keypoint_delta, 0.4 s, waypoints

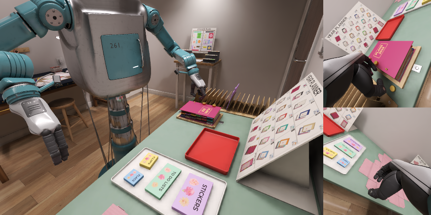R -259 264 305, 0 100 0, 73 0 -69, 33, tips 15 23 124, 21 71 125, 4 71 125. L 195 360 847, 0 100 1, -55 0 83, 16, tips 17 -25 107, 18 -68 108, 6 -43 74. Base. Camera 427, -1 44 90, 100 2 0

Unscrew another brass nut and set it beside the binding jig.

R500500500497500503503500497t500500500i500500500m500500500 L515500475513501508484500487t500500500i500500500m500500500
